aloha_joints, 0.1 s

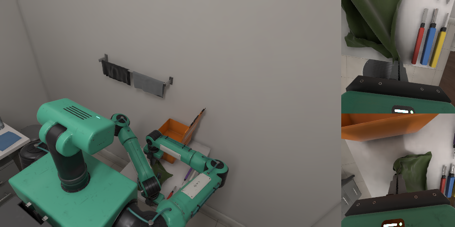R joints 81 16 -96 97 79 -82 81, 531 18 83, 1 0 -100, 2 -100 0, 3. L joints 80 -3 -110 112 -117 82 -58, 350 -114 36, 20 1 -98, 1 -100 0, 2. Torso joints 652. Base. Camera -135 -372 1063, 72 34 -61, 49 -86 10
[1.393, -0.058, -1.921, 1.952, -2.050, 1.438, -1.016, 0.02, 1.406, 0.280, -1.681, 1.691, 1.381, -1.436, 1.409, 0.02, 0.652, 0.000, 0.000, 0.000]

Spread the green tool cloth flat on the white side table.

[1.393, -0.058, -1.921, 1.952, -2.050, 1.438, -1.016, 0.00, 1.407, 0.271, -1.677, 1.681, 1.375, -1.432, 1.409, 0.03, 0.652, 0.000, 0.000, 0.000]
